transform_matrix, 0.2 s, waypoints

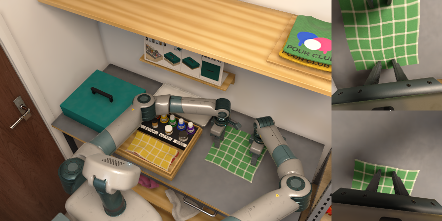R 711 -192 14, -1 0 -100, -99 -13 0, 40. L 697 -3 14, 0 0 -100, -99 -12 0, 40. Base. Camera -155 -443 1404, 48 43 -77, 61 -79 -7
right matrix: 0.127 -0.992 -0.005 0.711 -0.992 -0.127 0.002 -0.192 -0.003 0.005 -1.000 0.014; gripper: 0.040
left matrix: 0.119 -0.993 0.002 0.697 -0.993 -0.119 0.001 -0.003 -0.001 -0.002 -1.000 0.014; gripper: 0.040
base: 0.000 0.000 0.000

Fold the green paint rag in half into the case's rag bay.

right matrix: 0.125 -0.992 0.003 0.711 -0.992 -0.125 -0.001 -0.192 0.001 -0.003 -1.000 0.011
left matrix: 0.127 -0.992 0.000 0.697 -0.992 -0.127 0.005 -0.003 -0.004 -0.001 -1.000 0.011
